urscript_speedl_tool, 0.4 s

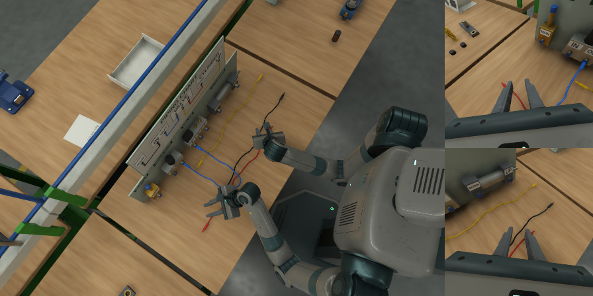R 126 1354 513, -11 78 62, 99 1 15, 34. L -115 1353 155, -63 76 -13, -23 -2 97, 34. Base. Camera 1467, -4 95 30, 100 4 0

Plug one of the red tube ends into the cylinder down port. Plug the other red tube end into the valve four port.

speedl(in_tool([-0.051, 0.063, 0.101, -0.36, -0.01, 0.44]), a=5) # right
rq_move(188) # right
speedl(in_tool([-0.048, -0.074, 0.104, 0.38, -0.04, -0.42]), a=5) # left
rq_move(188) # left
set_base([0.000, 0.000, 0.000])
